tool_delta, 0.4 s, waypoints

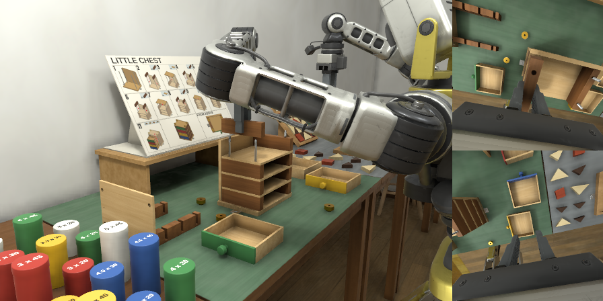R 323 103 1196, -1 100 1, 60 -1 80, 34. L 41 164 926, 0 100 0, 60 0 80, 17. Base. Camera 383, 0 23 97, 100 0 0

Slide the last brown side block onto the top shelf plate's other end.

R500500500 L500500509501501500483 B500500500
